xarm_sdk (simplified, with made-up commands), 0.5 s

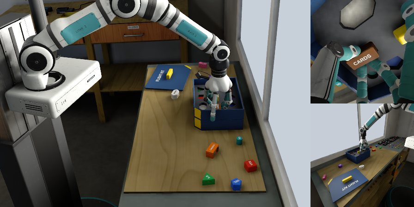R 613 358 894, -1 1 -100, 95 32 0, 23, tips 0 -18 146, 89 -29 145, 11 17 146, -12 16 146, -89 -29 145. Base. Camera 927 -915 1708, -37 78 -52, 92 38 -8
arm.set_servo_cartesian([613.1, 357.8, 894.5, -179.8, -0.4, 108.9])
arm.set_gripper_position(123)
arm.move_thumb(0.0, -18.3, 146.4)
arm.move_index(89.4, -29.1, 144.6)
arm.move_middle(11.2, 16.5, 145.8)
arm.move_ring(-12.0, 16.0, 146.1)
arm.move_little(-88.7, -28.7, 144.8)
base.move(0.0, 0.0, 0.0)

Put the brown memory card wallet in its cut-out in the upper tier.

arm.set_servo_cartesian([613.1, 357.9, 894.6, -179.8, -0.4, 108.9])
arm.set_gripper_position(142)
arm.move_thumb(0.0, -19.6, 146.5)
arm.move_index(89.3, -29.1, 144.7)
arm.move_middle(12.2, 17.6, 145.7)
arm.move_ring(-13.0, 17.2, 146.1)
arm.move_little(-88.8, -28.8, 144.7)
base.move(0.0, 0.1, 0.0)
